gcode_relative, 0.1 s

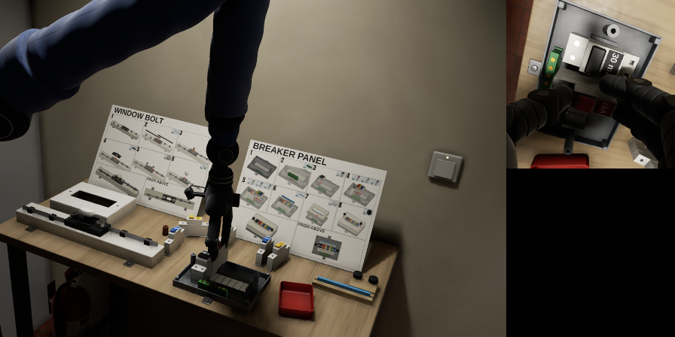R 172 -697 111, 1 -1 -100, 97 -26 2, 30, tips 0 -28 176, 15 17 175, -15 32 178. Base. Camera -966 -582 829, 90 -15 -40, -12 -99 9

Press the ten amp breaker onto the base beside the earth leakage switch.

G91 G1 X0.0 Y0.2 Z-4.0 A0.0 B0.0 C0.0 S15.4
